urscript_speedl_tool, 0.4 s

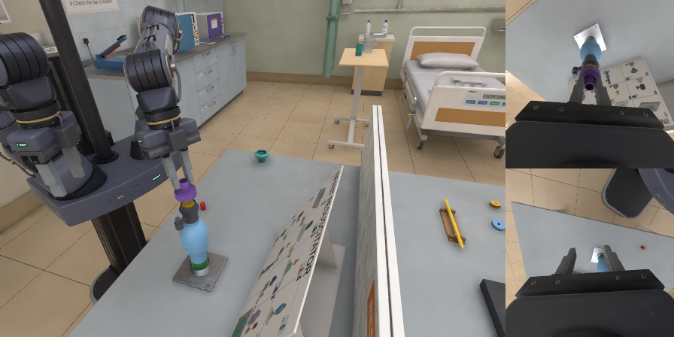R -366 300 452, 0 100 0, 4 0 100, 53. L -162 338 500, 14 98 -16, 75 0 66, 21. Base. Camera 625, -2 53 85, 100 3 0

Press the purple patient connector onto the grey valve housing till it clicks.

speedl(in_tool([0.000, 0.000, 0.000, 0.00, 0.00, 0.00]), a=5) # right
rq_move(133) # right
speedl(in_tool([0.010, 0.001, 0.045, 0.00, 0.00, 0.00]), a=5) # left
rq_move(255) # left
set_base([0.000, 0.000, 0.000])
